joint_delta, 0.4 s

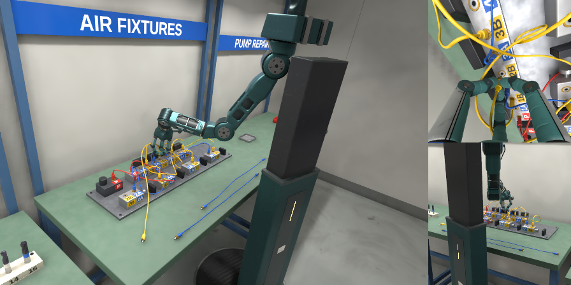R joints -50 22 79 -43 -86 -99, 447 303 99, 14 8 -99, -85 53 -8, 6, tips 0 -11 151, 8 5 150, -12 7 152. Torso joints 792. Base. Camera -656 835 730, 72 -56 -41, -57 -81 12

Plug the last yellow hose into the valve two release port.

R516433575529589487509t500520487i476486481m527484479 B500500500
